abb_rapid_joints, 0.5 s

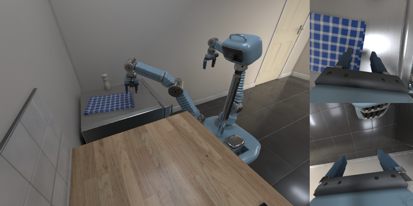R joints -12 11 16 64 -23 113 21, 425 -202 931, 0 0 -100, 0 100 0, 94. L joints 17 6 -36 48 4 100 114, 333 602 914, 29 3 -96, -21 -97 -9, 56. Torso joints 239. Camera -575 806 1405, 77 -33 -55, -41 -91 -4
T_ROB_R: MoveAbsJ [-11.7,11.4,16.5,63.8,-22.7,113.4,20.6], vmax, fine, tool0;
T_ROB_R: g_MoveTo 94.0;
T_ROB_L: MoveAbsJ [16.8,6.0,-35.8,48.0,3.8,99.8,114.2], vmax, fine, tool0;
T_ROB_L: g_MoveTo 55.9;
Set_torso [239.0];

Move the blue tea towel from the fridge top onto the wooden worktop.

T_ROB_L: MoveAbsJ [17.7,6.2,-36.5,56.4,2.8,91.9,114.1], vmax, fine, tool0;
T_ROB_L: g_MoveTo 58.9;
